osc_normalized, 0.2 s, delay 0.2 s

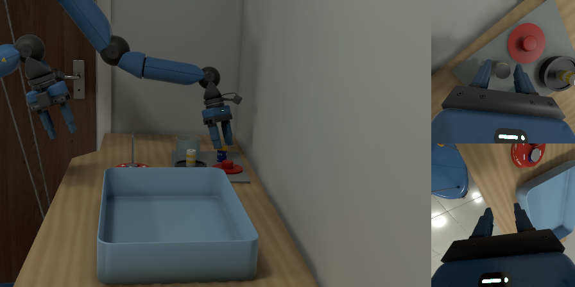R 348 -117 183, 32 12 -94, 90 27 34, 46. L 646 366 71, 32 -13 -94, -36 -93 0, 50. Base. Camera 1175 -1358 561, -30 92 -26, 95 32 5

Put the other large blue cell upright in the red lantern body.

[0.000, 0.000, 0.000, 0.000, 0.000, 0.000, 0.02, 0.000, 0.000, 0.000, 0.000, 0.000, 0.000, 0.57, 0.000, 0.000, 0.000]
